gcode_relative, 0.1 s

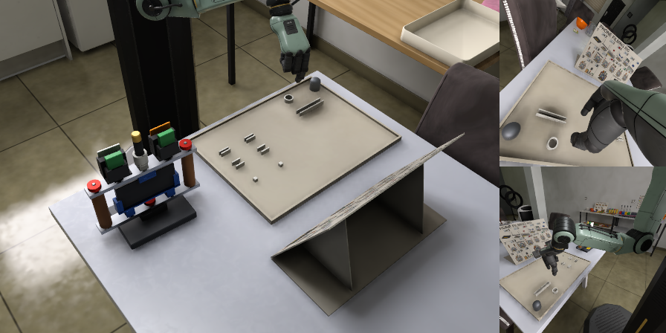R 210 443 903, -3 -2 -100, 93 36 -3, 26, tips 19 25 149, 20 87 150, 8 52 89, -14 48 79. Base. Camera 1455 265 1778, -70 3 -71, 4 100 1

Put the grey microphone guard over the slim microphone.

G91 G1 X-16.1 Y15.0 Z-9.2 A0.3 B0.0 C0.3 S25.3
